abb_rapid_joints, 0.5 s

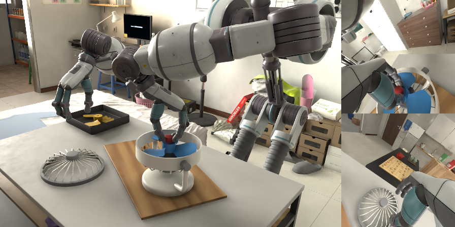R joints 72 42 -33 103 43 -84 28, 804 -261 201, 1 0 -100, 99 11 1, 62, tips 21 17 153, 34 99 155, 9 99 154. L joints 123 19 -108 86 115 -108 -151, 665 56 179, 0 0 -100, 81 -59 -1, 21, tips 22 -34 153, 34 -76 155, 8 -76 154. Torso joints 448. Camera 1283 684 586, -66 -66 -36, -72 70 3
T_ROB_R: MoveAbsJ [72.3,42.3,-33.2,103.3,43.3,-84.2,28.1], vmax, fine, tool0;
T_ROB_R: g_MoveTo 62.0;
T_ROB_R: Set_thumb [21.4,16.5,153.2];
T_ROB_R: Set_index [33.6,98.9,154.7];
T_ROB_R: Set_middle [9.0,98.9,154.3];
T_ROB_L: MoveAbsJ [122.9,19.5,-108.2,85.9,115.1,-107.8,-151.4], vmax, fine, tool0;
T_ROB_L: g_MoveTo 21.3;
T_ROB_L: Set_thumb [22.1,-34.4,153.2];
T_ROB_L: Set_index [34.3,-75.8,154.7];
T_ROB_L: Set_middle [8.5,-76.4,154.5];
Set_torso [448.3];

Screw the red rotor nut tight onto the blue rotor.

T_ROB_R: MoveAbsJ [72.2,42.3,-33.3,103.3,43.2,-84.2,28.2], vmax, fine, tool0;
T_ROB_R: g_MoveTo 61.8;
T_ROB_R: Set_thumb [21.6,16.2,153.2];
T_ROB_R: Set_index [33.6,99.1,154.7];
T_ROB_R: Set_middle [9.0,99.0,154.3];
T_ROB_L: MoveAbsJ [121.4,25.7,-106.4,83.7,128.9,-94.0,-118.8], vmax, fine, tool0;
T_ROB_L: g_MoveTo 36.4;
T_ROB_L: Set_thumb [21.9,-28.6,153.2];
T_ROB_L: Set_index [33.5,-86.7,154.1];
T_ROB_L: Set_middle [8.5,-84.5,154.4];
Set_torso [449.4];
